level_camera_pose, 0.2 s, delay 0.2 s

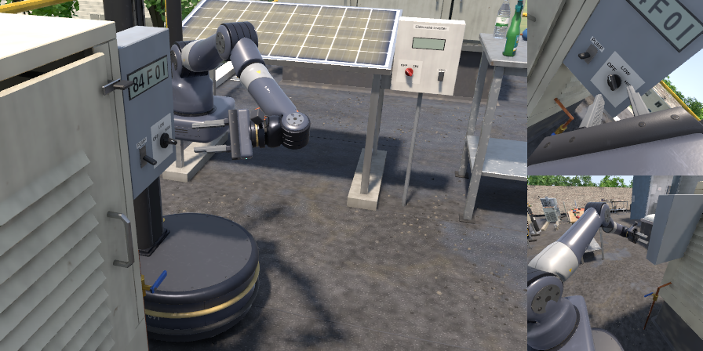R -141 461 1138, -99 7 -8, -10 -86 51, 44. Camera 1425, 1 44 90, 100 -2 0
R465615535401507492490414551044

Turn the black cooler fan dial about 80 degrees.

R464616534401508493490416553044
